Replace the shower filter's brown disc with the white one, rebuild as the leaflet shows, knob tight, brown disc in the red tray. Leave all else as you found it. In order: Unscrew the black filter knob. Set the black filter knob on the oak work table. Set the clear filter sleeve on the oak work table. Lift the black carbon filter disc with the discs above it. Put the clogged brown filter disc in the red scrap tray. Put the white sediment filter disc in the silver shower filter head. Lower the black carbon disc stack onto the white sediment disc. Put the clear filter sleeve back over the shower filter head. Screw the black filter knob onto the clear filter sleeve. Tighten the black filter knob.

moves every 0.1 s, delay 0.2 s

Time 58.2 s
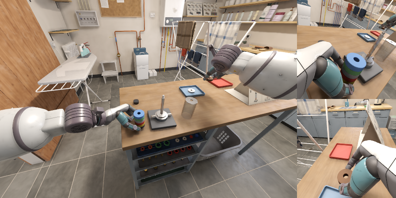C537 R602569406488582556598501519026t521526653i522589655m509556579e650543280 L485594333575565487484499401024t521473653i522412654m509445579e339552257

R539513532501522499500e477501528
R539513532500521499500
R539512533500521499500
R539513532500522499500e467494533
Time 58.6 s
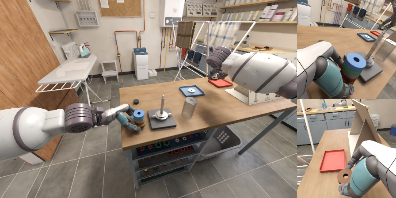C537 R619574419505582557600501490026t521526653i522589655m509556579e642545289 L485594333575565487484499401024t521473653i522412654m509445579e339552257

R538513533501522499500e462488537 Lt504469491i505531491m500499499
R538511532501521499500e457485539
R533510529500519499500e452489538
R528506525501518499500e447495538
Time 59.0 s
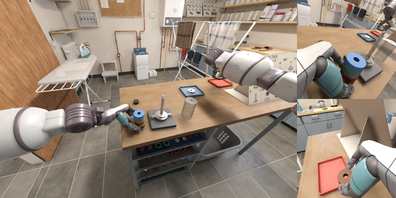C537 R636580432521582553592501462026t521526653i522589655m509556579e630542302 L485594333575565487484499401024t521473653i522412654m509444579e339552257

R523510520501515498500e447501532
R520518517501511498500
R514522512500506498500
R507521507
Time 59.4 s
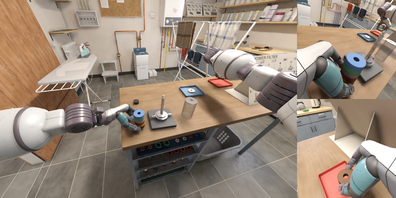C537 R648584441532582546581501442026t521526653i522589655m509556579e610540316 L485594333575565487484499401024t522473653i522412654m509444578e339553257

R502514503
R500507501
R499502500
hold
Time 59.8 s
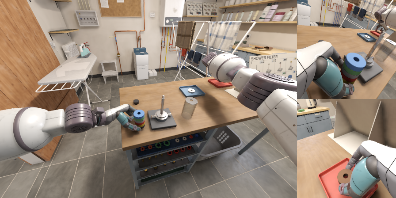C537 R651591443535582545579500439026t521526653i522589655m509556579e597543322 L485594333575564487484499401024t522473653i522412654m509444578e339553257

hold
hold
R500501500
R500502500
R500503500
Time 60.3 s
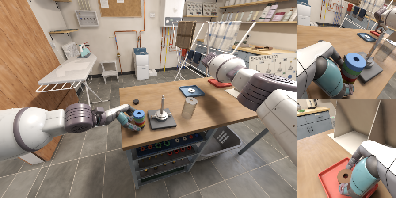C537 R651591443535582545579500439026t521526653i522589655m509556579e598543322 L485594333575564487484499401024t522473653i522412654m509444578e339553257

R500505500
R500506500
R500506500
R500505500
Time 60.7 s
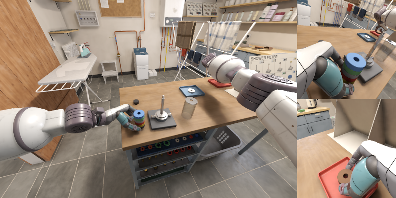C537 R651593443535582545579500439026t521526653i522589655m509556579e597544322 L485594333575564487484499401024t522473653i522412654m509444578e339553257

R500506500
R500506500
R500506500
R500506499
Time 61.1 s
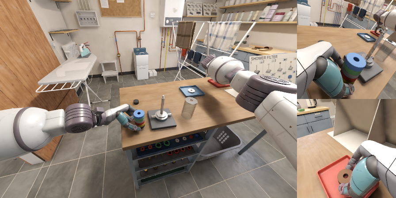C537 R651595443535582545579500439026t521526653i522589655m509556579e597545322 L485594333575564487484499401024t522473653i522412654m509444578e339553257

R500500500
R501499500
hold
hold
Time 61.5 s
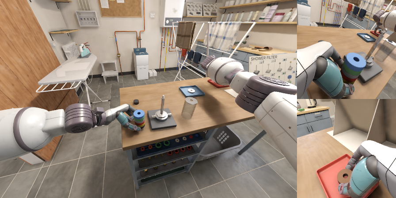C537 R651596444535582546579500439026t523526653i522589655m509556579e597545323 L485594333575564487484500401024t522473653i522412654m509444578e339553258

hold
hold
Rt500507499i501492499
R500500501t500501500i500499500
R500500500t500499500i500501500
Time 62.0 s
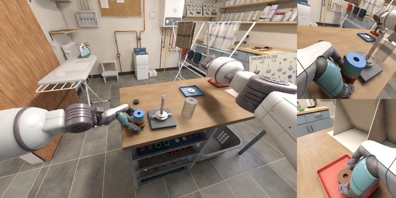C537 R651596443535582545579500439026t522526653i522589655m509556579e597545322 L485594333575564487484499401024t522473653i522412654m509444578e339553257

hold
Rt500499500i500501500
R500498499t500499500
R498494497t500495500i499504500
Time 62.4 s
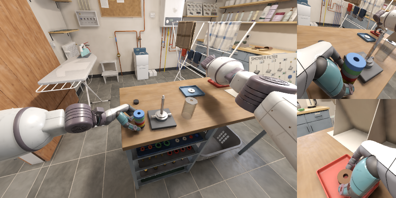C537 R651596443535582545579500439029t522524653i522591655m509556579e597545322 L485594333575564487484499401024t522473653i522412654m509444578e339553257

R494489493t500493500i500507500m500499506
R487482487i500506500m500500507
R481478481500498501500m500500507e541486480
R475482479500491501500t500499500m500500507e550486473
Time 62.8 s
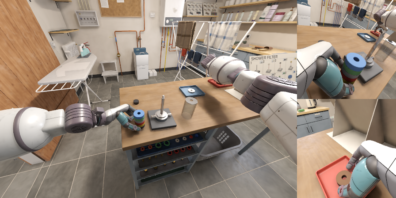C537 R649593441535582545579499439036t522519653i521596655m509555582e601544321 L485594333575564487484499401024t522473653i522412654m509444578e339553257

R470491478500485501500m500499506
R465498478499481501500m500499505
R462499478499480501500
R460499477499480501500
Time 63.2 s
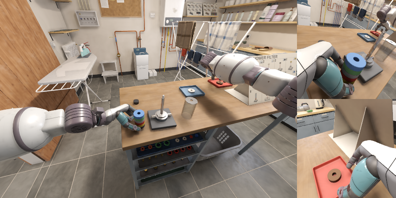C537 R638587434529581551587500450039t522517653i522598655m509554591e619540311 L485594333575564487484499401024t522473653i522412654m509444578e339552257

R460498476499480501500
R460497477500479501500
R460497477500479501500
R460498477499479501500
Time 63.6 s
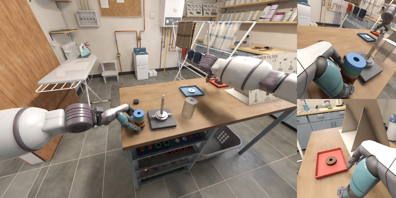C537 R622586424515582556597499475039t522517653i522598655m509554593e633540299 L485594333575564487484499401024t522473653i522412654m509444578e339552257

R459498478499480501500
R459498478500480501500
R459498478500479501500e515496482
R460498478500479501500
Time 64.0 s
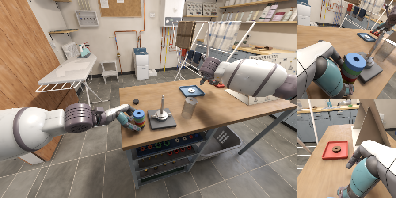C537 R603585414497582558600500506039t522517653i522598655m509554593e643539289 L485594333575564487484499401024t522473653i522412654m509444578e339552257

R461498478500480501500
R466502482499482501500
R474506488499486500500
R484511495500492500500
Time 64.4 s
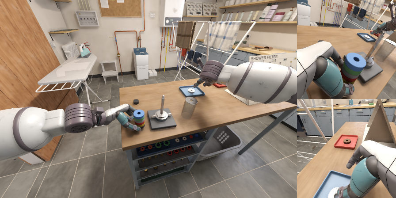C537 R589584407483582555596500530039t522517653i522598655m509554593e647539284 L485594333575564487484499401024t522473653i522412654m509444578e339552257

R492514500500497501500
R497511501
hold
R500500500 Lt502469491
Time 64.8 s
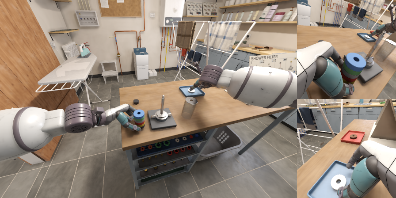C537 R583588405478582553592500539039t522517653i522598655m509554593e648540282 L485594333575564487484499401024t522473653i522412654m509444578e339552257

hold
hold
R499501501
R498502502
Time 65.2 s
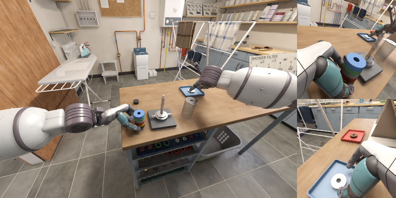C537 R583589405477582553592500539039t522517653i522598655m509554593e648540283 L485594333575564487484499401024t521473653i522412654m509444578e339552257

R497504502
R497505503
R497505503
R498504503
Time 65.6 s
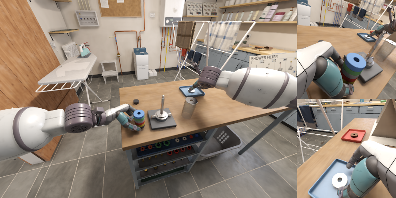C537 R582590405477582553592501539039t522517653i522598655m509554593e648541283 L485594333575564487484499401024t521473653i522412654m509444578e339552257

R498504503
R497504503
R497505503
R497505503
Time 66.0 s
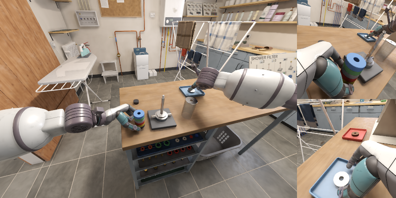C537 R581592407477582553592501539039t522517653i522598655m509554593e647542284 L485594333575564487484499401024t521473653i522412654m509444578e339552257

R497505503
R497504503
R497504503
R498505503
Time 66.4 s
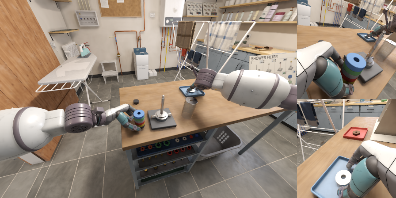C537 R579594408477582553592500539039t522517653i522598655m509554593e645543286 L485594333575564487484499401024t521473653i522412654m509444578e339552257

R499505503
R500505503
R500504502e499499501
R500500500
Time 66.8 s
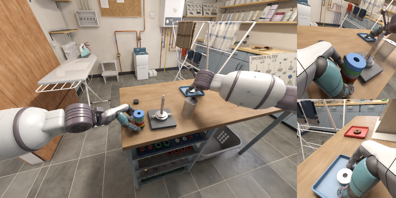C537 R579596409477582553592500539039t522517653i522598655m509554593e644543287 L485594333575564487484499401024t521473653i522412654m509444578e339552257

hold
hold
hold
hold
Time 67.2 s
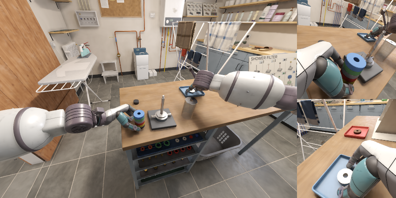C537 R579596409477582553592500539039t522517653i522598655m509554593e644543287 L485595333575564487484499401024t521473653i522412654m509444578e339553257

Ri499501500
Rt500502500i500499500
R499500501t500505500i500495500
hold
Rt499504500i500495500
R500500499t499504500i500495500
Ri500495500
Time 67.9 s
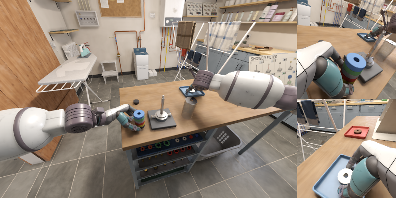C537 R579596410477582553592500539033t522521653i522594655m509554593e644543288 L485595333575564487484499401024t521473653i522412654m509444578e339553257

Rt500504500i501494500
Rt500504500i501494500
Rt500499500i500499500
Rt500505499i500495499m500500499
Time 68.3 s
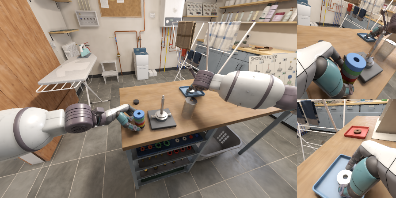C537 R579596409477582553592501539027t522524653i522589655m509554593e644543288 L485595333575564487484499401024t521473653i522412654m509444578e339553257

Rt500510498i501490498m500500496
Rt501515497i502486497
Rm500500496 Lt504469491
Rt500515498i502485497m500500496
R500499500m500500496
